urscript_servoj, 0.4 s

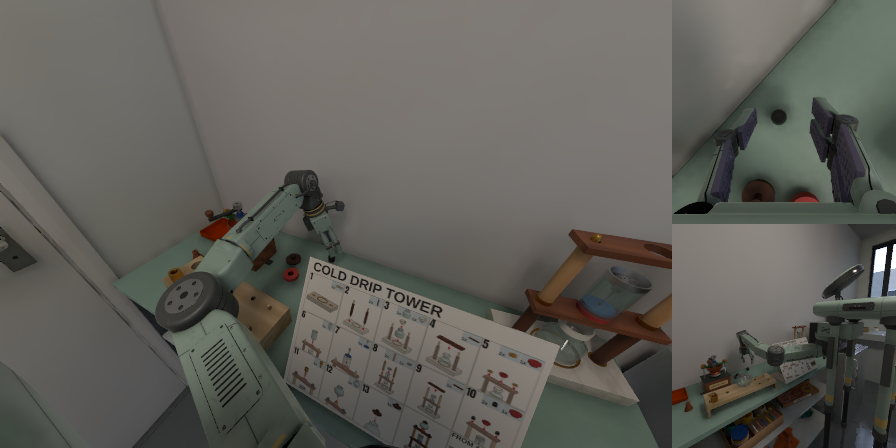R joints -77 88 76 80 -100 -89 -136, 746 304 863, 23 -25 -94, -73 -68 1, 60. Torso joints 602. Base. Camera 235 39 1348, 73 36 -57, 44 -90 0
servoj([-1.3491, 1.5352, 1.3341, 1.3974, -1.7418, -1.5538, -2.3801])
rq_move(127)
set_torso([0.602])
set_base([0.000, 0.000, 0.0000])

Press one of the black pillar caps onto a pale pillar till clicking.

servoj([-1.3570, 1.5154, 1.3424, 1.3863, -1.7195, -1.5346, -2.3633])
set_base([0.000, 0.000, -0.0001])
